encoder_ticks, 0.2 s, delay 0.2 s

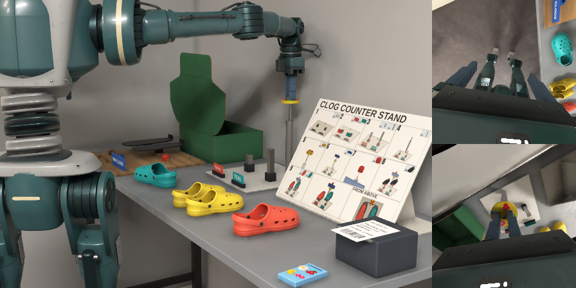R joints 98 71 -107 47 -82 85 -130, 429 -661 1050, 0 0 -100, -96 -27 0, 16. L joints 107 24 -101 132 -81 77 -75, 271 51 1077, 0 0 -100, 0 -100 0, 110. Torso joints 493. Base. Camera -1431 -455 1294, 98 1 -21, 1 -100 -1
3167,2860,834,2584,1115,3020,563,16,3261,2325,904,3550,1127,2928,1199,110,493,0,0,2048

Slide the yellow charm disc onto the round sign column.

3161,2866,839,2595,1114,3018,571,0,3262,2326,904,3551,1127,2928,1199,110,493,0,0,2048
